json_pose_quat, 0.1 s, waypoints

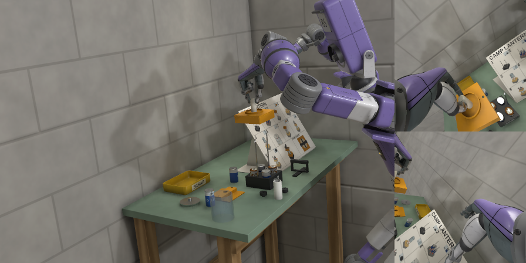R 321 -382 391, 34 0 -94, 94 0 34, 96, tips 15 -12 123, 21 106 124, 4 106 125, -13 107 122. L 468 -46 348, 1 -1 -100, -82 57 -1, 6, tips 16 -31 124, 17 -60 125, 7 -45 63, -11 -43 56. Base. Camera 593 1596 643, 5 -97 -23, -99 -3 -11
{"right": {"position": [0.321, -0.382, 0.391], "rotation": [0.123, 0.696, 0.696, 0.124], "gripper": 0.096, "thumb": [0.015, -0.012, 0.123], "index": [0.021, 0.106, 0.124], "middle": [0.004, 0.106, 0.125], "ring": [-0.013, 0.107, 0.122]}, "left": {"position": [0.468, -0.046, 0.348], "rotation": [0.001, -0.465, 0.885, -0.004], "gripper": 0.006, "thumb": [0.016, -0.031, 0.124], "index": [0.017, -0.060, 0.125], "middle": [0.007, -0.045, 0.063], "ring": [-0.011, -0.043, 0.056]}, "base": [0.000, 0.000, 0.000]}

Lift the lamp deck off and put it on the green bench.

{"right": {"position": [0.321, -0.382, 0.390], "rotation": [0.124, 0.696, 0.696, 0.125]}, "left": {"position": [0.495, 0.044, 0.308], "rotation": [-0.002, -0.461, 0.887, -0.002], "gripper": 0.000, "thumb": [0.017, -0.047, 0.120], "index": [0.018, -0.045, 0.120]}}
